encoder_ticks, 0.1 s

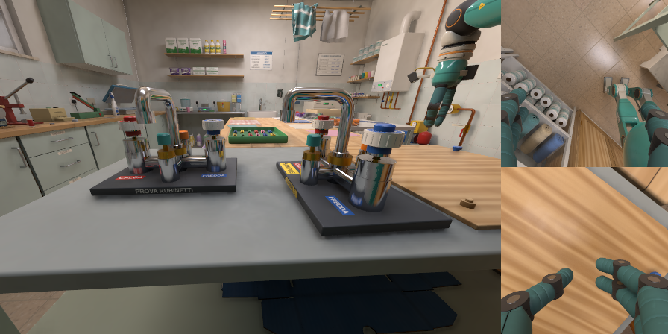R joints 125 135 -114 64 -83 89 -130, 156 -791 967, 1 -3 -100, -14 -99 3, 25, tips 0 -22 146, 12 21 147, -12 20 147. L joints 99 117 -49 124 -56 105 -51, 301 380 1117, 1 0 -100, 0 -100 0, 126, tips 0 75 145, 12 -74 147, -12 -74 147. Torso joints 437. Base. Head -46 20. Camera 168 -67 1014, 65 -68 -34, -72 -70 0
3472,3583,753,2771,1100,3063,573,25,0,-22,146,12,21,147,-12,20,147,3174,3385,1486,3458,1411,3241,1467,126,0,75,145,12,-74,147,-12,-74,147,437,0,0,2048,1525,2275

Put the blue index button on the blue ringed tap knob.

3474,3572,736,2736,1106,3053,549,25,0,-22,146,12,21,147,-12,20,146,3173,3384,1485,3458,1409,3240,1466,126,0,75,145,12,-74,147,-12,-74,147,437,0,0,2048,1526,2275
